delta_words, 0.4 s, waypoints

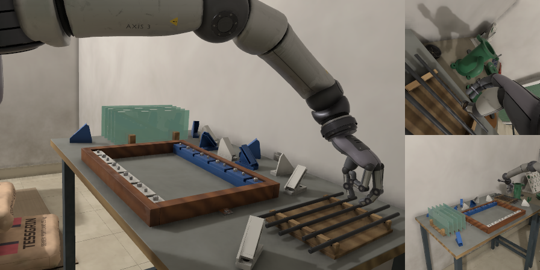R 306 228 602, -1 100 0, 58 0 -81, 14, tips 13 26 103, 19 53 105, 5 53 105, -9 34 55. Base. Camera 1113, 2 22 98, 100 -7 0

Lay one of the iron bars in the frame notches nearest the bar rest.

R right 5 down 12 near 3 cw 1 open 4t500498501i500502500m500502500r500500501 B500500500
